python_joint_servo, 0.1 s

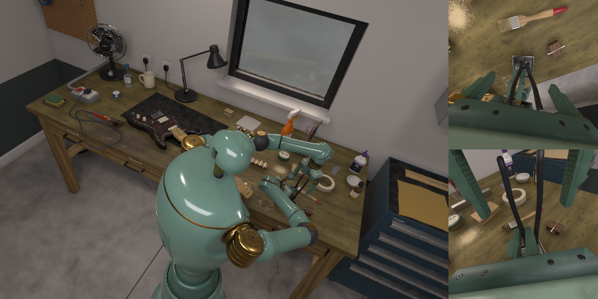R joints 76 5 -96 98 47 -113 129, 538 41 104, 87 -2 -50, 2 -100 7, 9. L joints 94 -3 -82 39 138 -130 89, 557 31 160, -21 1 -98, -1 -100 0, 108. Torso joints 367. Base. Camera -294 -584 1225, 38 62 -69, 90 -42 12
right.servo_j([1.334, 0.092, -1.673, 1.704, 0.828, -1.976, 2.254])
right.gripper.move(0.009)
left.servo_j([1.648, -0.046, -1.426, 0.686, 2.404, -2.273, 1.556])
left.gripper.move(0.108)
torso.move(0.367)
base.move(0.000, 0.000, 0.000)

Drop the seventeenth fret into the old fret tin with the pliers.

right.servo_j([1.343, 0.084, -1.652, 1.711, 0.860, -2.014, 2.241])
right.gripper.move(0.000)
left.servo_j([1.663, -0.027, -1.422, 0.711, 2.431, -2.286, 1.582])
left.gripper.move(0.090)
